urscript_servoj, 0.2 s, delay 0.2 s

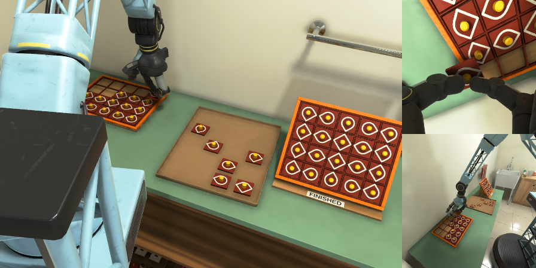R joints -2 46 -4 103 3 22 -46, 766 -18 67, 16 -3 -99, 72 68 9, 6, tips 0 -18 158, 30 113 167, 0 11 160, -30 111 167. Torso joints 538. Camera -282 -245 772, 76 4 -64, 9 -100 4
servoj([-0.0372, 0.8033, -0.0688, 1.8020, 0.0521, 0.3780, -0.8024])
rq_move(246)
set_thumb([0.000, -0.018, 0.158])
set_index([0.030, 0.113, 0.167])
set_middle([0.000, 0.011, 0.160])
set_ring([-0.030, 0.111, 0.167])
set_torso([0.538])

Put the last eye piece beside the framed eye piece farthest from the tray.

servoj([-0.2414, 0.8580, -0.1213, 1.6870, 0.0618, 0.4428, -0.6251])
rq_move(255)
set_thumb([0.000, -0.016, 0.157])
set_index([0.030, 0.117, 0.163])
set_middle([0.000, 0.008, 0.158])
